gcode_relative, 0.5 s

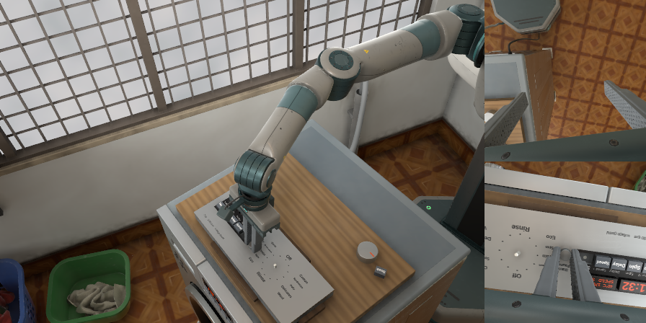R 846 -230 67, 9 -1 -100, -9 -100 0, 17. L 510 262 267, 0 0 -100, 0 100 0, 128. Camera 1179 242 1049, -37 -53 -76, -76 64 -8

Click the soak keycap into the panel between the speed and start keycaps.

T1 G91 G1 X0.1 Y0.3 Z1.1 A0.2 B0.1 C0.0 S32.2
T2 G91 G1 X-0.4 Y0.2 Z0.2
